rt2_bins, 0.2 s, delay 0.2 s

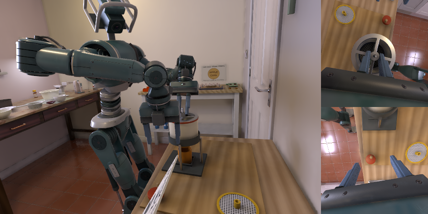R 345 -445 203, -1 18 -98, 100 3 0, 78. L 396 -261 233, -7 -47 -88, -99 16 0, 21. Base. Camera 450 -964 454, -19 94 -27, 98 17 -9

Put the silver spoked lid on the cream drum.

0 128 128 128 128 128 128 74 128 128 128 128 127 128 162 128 128 128
